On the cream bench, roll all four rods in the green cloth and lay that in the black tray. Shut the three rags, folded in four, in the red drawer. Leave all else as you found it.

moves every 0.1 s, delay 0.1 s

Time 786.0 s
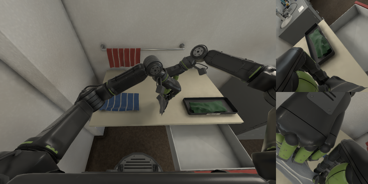C550 R545597347497600497400497501000t516532624i521546624m504544624r487547622l472549609e613546288 L544597324503600502400503501001t514469624i521454624m504452626r487451622l472451609e452578306 E500549

B444490499
B448491500
L498501503 B457493500
B469495500
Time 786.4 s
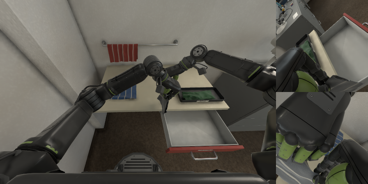C549 R545597349497600498400497501000t516532624i521546624m504544624r487547622l472549609e611547292 L544597326503600503400502501001t514469624i521454624m504452626r487451622l472451609e451578309 E500549

B483497500
B495497500
B499492500
B498483500
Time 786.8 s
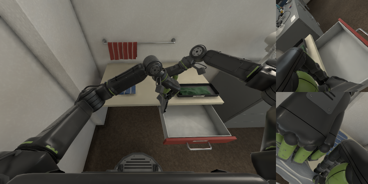C549 R545597350497600498400497501000t516532624i521546624m504544624r487547622l472549609e611547293 L544597326503600503400503501001t514469624i521454624m504452626r487451622l472451609e451578310 E500549

B494473500
B491464500
B490457500
B489452500
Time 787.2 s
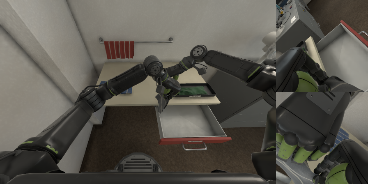C549 R546597348497600498400497501000t516532624i521546624m504544624r487547622l472549609e613547290 L544597325503600503400503501001t514469624i521454624m504452626r487451622l472451609e453578307 E500549

B488448501
B487445501
B487443501
B487443500
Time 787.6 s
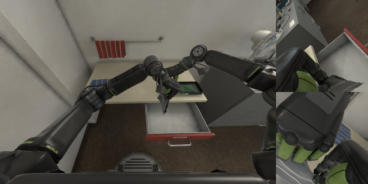C549 R545597349497600498400497501000t516532624i521546624m504544624r487547622l472549609e612547291 L544597325503600503400503501001t514469624i521454624m504452626r487451622l472451609e452578308 E500549

B488445500
B488448500
B489452501
B491458501
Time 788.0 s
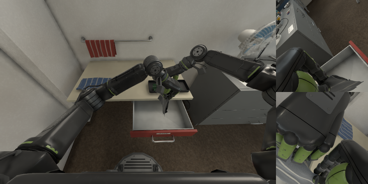C549 R545597349497600498400497501000t516532624i521546624m504544624r487547622l472549609e611547291 L544597325502600503400502501001t514469624i521454624m504452626r487451622l472451609e450578308 E500549

B492465500
B494473500
B496482500
B498491500
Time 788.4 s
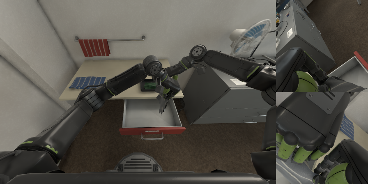C549 R544597349497600498400497501000t516532624i521546624m504544624r487547622l472549609e610547291 L543597325502600503400502501001t514469624i521454624m504452626r487451622l472451609e450578308 E500549

hold
hold
hold
hold
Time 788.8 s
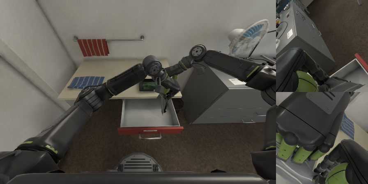C549 R544597349497600498400497501000t516532624i521546624m504544624r487547622l472549609e611547291 L543597325503600503400503501001t514469624i521454624m504452626r487451622l472451609e451578308 E500549

hold
hold
hold
hold
